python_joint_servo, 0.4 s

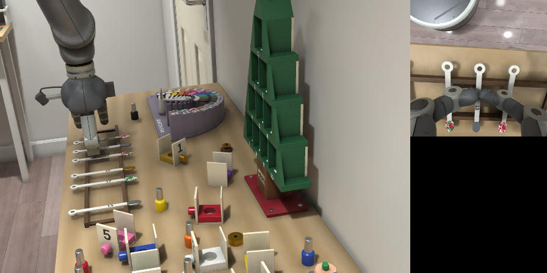R joints -13 45 -11 118 23 22 -87, 522 27 17, 2 2 -100, 52 86 3, 0, tips 0 -13 159, 30 125 157, 0 11 161, -30 125 156. Torso joints 817. Camera -6 -944 513, 61 68 -41, 72 -69 -6
arm.servo_j([-0.223, 0.779, -0.200, 2.054, 0.396, 0.391, -1.516])
arm.gripper.move(0.000)
arm.move_thumb(0.000, -0.013, 0.159)
arm.move_index(0.030, 0.125, 0.157)
arm.move_middle(0.000, 0.011, 0.161)
arm.move_ring(-0.030, 0.125, 0.156)
torso.move(0.817)

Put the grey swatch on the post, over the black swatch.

arm.servo_j([-0.224, 0.772, -0.203, 2.057, 0.392, 0.397, -1.516])
arm.move_thumb(0.000, -0.013, 0.158)
arm.move_index(0.030, 0.120, 0.161)
arm.move_middle(0.000, 0.009, 0.159)
arm.move_ring(-0.030, 0.121, 0.161)
